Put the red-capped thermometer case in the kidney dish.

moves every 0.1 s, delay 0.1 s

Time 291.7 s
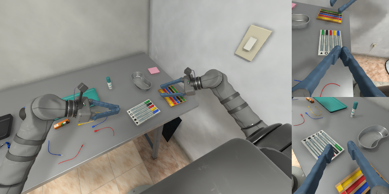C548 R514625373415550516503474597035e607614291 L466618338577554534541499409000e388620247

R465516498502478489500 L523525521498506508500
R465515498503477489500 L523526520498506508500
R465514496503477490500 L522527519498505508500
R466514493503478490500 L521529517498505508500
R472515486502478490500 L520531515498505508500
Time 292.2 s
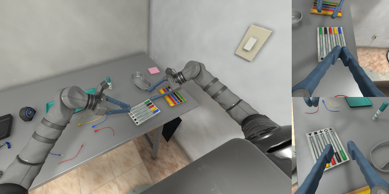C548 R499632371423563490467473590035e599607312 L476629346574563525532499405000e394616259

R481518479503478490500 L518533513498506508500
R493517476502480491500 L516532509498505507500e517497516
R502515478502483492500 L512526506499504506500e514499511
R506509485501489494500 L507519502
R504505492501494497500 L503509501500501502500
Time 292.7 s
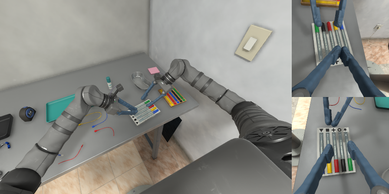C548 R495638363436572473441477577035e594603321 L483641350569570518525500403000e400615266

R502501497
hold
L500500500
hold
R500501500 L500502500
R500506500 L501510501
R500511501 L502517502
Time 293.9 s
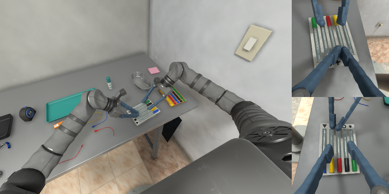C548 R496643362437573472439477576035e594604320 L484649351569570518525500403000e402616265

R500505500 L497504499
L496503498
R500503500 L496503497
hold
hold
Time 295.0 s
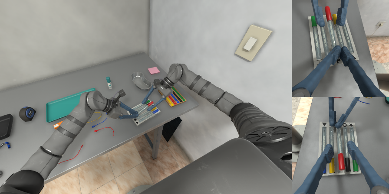C548 R496645362437573472439477576035e593605319 L483649350569570518525501403000e401617264

hold
hold
hold
hold
hold
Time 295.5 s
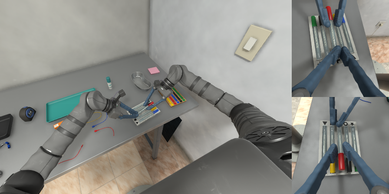C548 R496647362438573472439477576012e593605319 L483649350569570518525501403000e401617264

hold
L498500499
L498496499
R499496500499500501500 L495487497
R499490500498500502500 L492477495
R499478500496499505500 L481467491e481491497
R500470501495499506500 L469460488e474487494
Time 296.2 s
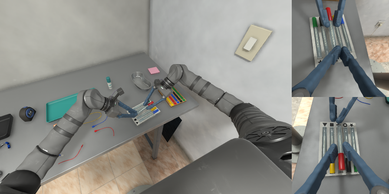C548 R496644362436571471439477576012e593605319 L480643349568571518525500403000e398615264

R498470507495506505500 L458457487e468483492
R496476515495515503500 L454457489e466480492
R495484523496521502500 L459464492
R495489528496524502500 L468473495
R495493531496525501500 L481484498
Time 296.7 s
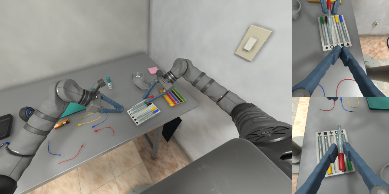C548 R495634368427566479456479588012e594605318 L463626345568571519526501403000e385608261

R494495531496525501500e495514490 L491493499
R494496531497525501500e492515491
R494498531497525501500
R495498531497525501500
R495499531496525501500
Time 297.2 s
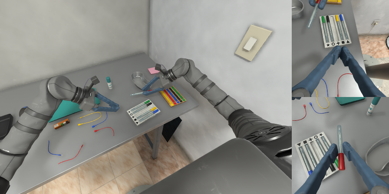C548 R492633382423564503491485598012e591611315 L461625344569571518525500403000e384607261

R495499531497525501500
R495500531497525500500
R495500532497525500500e483513498
R495501532496525501500
R495501531497525501500
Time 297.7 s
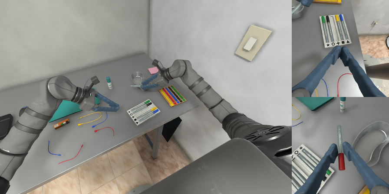C548 R490632395428564526527490596012e585616314 L461625344568571518525500403000e384606261

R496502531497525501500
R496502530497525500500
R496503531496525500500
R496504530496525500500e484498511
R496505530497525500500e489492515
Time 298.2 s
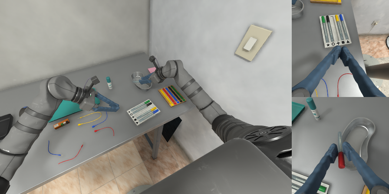C548 R489634408441566546559496581012e576619316 L461625344568571518525500403000e384606261

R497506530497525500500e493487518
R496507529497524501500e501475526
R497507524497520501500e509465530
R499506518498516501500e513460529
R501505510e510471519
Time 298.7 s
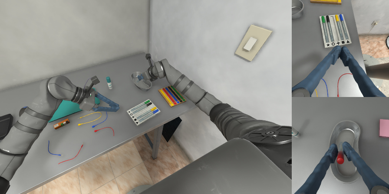C548 R487636419458568560582499558012e577608327 L461625344568571518525500403000e384606261

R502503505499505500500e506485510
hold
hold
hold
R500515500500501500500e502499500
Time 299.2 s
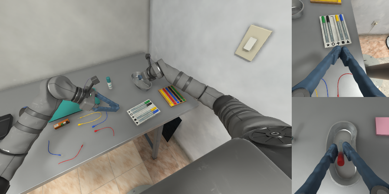C548 R488637421460568561584500554012e578604329 L461625344568571518525500403000e384606261

R500530500e503498500
R501539500500502500500e503499500
R501534500e501501499
R500525499e500502499
R500519499e499502499
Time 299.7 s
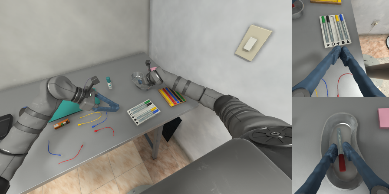C548 R488649421461568563585500553012e579604329 L461625344568571518525500403000e384606261

R500512500
R500507500
hold
hold
hold
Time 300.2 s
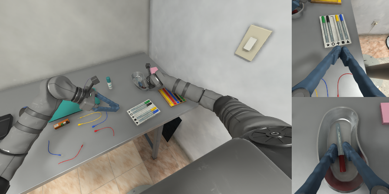C548 R488652421461568563585500553012e579604329 L461625344569571518525500403000e384606261

R500500500499500500510
R500500500499500500509
hold
hold
hold
hold
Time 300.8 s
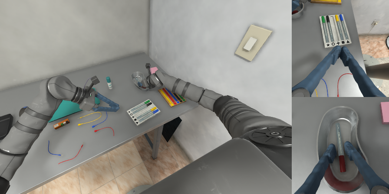C548 R488652420461568562585500553021e579604329 L461625344569571518525500403000e384606261

R499496500
R499480501499500501500
R499460501498500503500
R498445503495500508500
R497442503492499513524
R495446504490499515500
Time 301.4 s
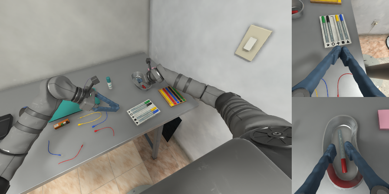C548 R488639421458568560585506552021e582598332 L461625344569571518525500403000e384606261

R495454504491499514500
R496469503494500509500
R498485502497500505500
hold
hold
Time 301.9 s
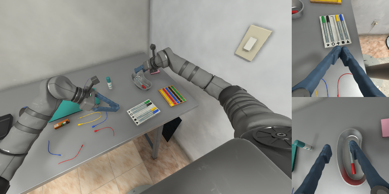C548 R486624422447566553582524551045e583594334 L461625344569571518525500403000e384606261

hold
hold
hold
hold
hold
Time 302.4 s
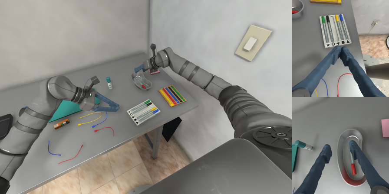C548 R486624422447566553582524551045e583595333 L461625344569571518525500403000e384606261

hold
hold
hold
hold
hold
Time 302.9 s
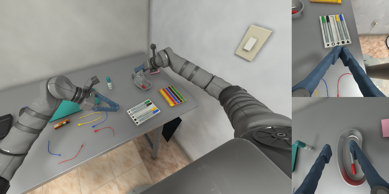C548 R486624422447566553582524551045e583595333 L461625344569571518525500403000e384606261

done
